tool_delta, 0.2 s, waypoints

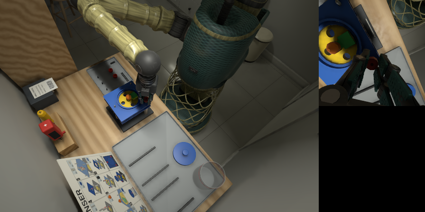R 4 704 412, 0 100 0, 99 0 -14, 20. Camera 879, 8 88 47, 100 -9 0

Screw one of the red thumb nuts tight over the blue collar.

R500499504500500501493
